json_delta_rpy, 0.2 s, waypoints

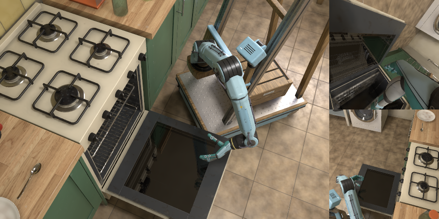R 511 429 473, 63 -74 -23, 56 64 -53, 96, tips 15 -12 123, 21 106 124, 4 106 126, -13 107 122, -27 101 104. Camera 983 985 2012, -20 -47 -86, -93 37 1

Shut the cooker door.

{"arm": {"position": {"x": -61.9, "y": 41.5, "z": -34.1}, "rotation": {"roll": -19.2, "pitch": 14.2, "yaw": 14.3}, "thumb": {"thumb_x": 0.3, "thumb_y": -0.3, "thumb_z": 0.6}, "index": {"index_x": -0.1, "index_y": -0.7, "index_z": 0.2}, "middle": {"middle_x": 0.1, "middle_y": 0.2, "middle_z": 0.0}, "ring": {"ring_x": 0.1, "ring_y": 0.0, "ring_z": 0.0}, "little": {"little_x": -0.7, "little_y": 2.5, "little_z": -1.3}}}
